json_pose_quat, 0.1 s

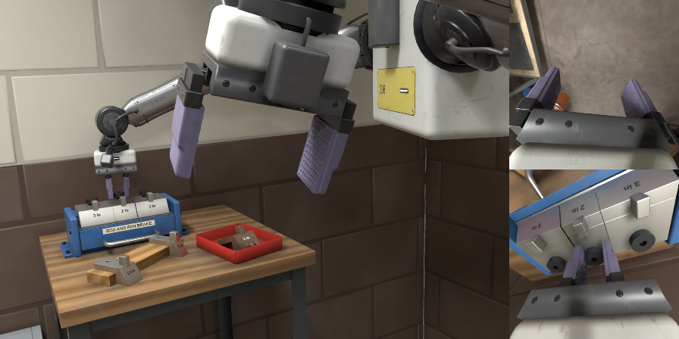R 658 -354 117, 0 -1 -100, 96 28 0, 26. L 328 452 310, 28 -16 -95, -93 -30 -23, 94. Base. Camera 327 812 371, 0 -98 -18, -100 1 -5
{"right": {"position": [0.658, -0.354, 0.117], "rotation": [0.004, 0.600, 0.800, -0.001], "gripper": 0.026}, "left": {"position": [0.328, 0.452, 0.310], "rotation": [0.022, -0.788, 0.593, -0.164], "gripper": 0.094}, "base": [0.000, 0.000, 0.000]}

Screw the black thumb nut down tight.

{"right": {"position": [0.657, -0.354, 0.115], "rotation": [0.003, 0.770, 0.638, -0.002], "gripper": 0.018}}
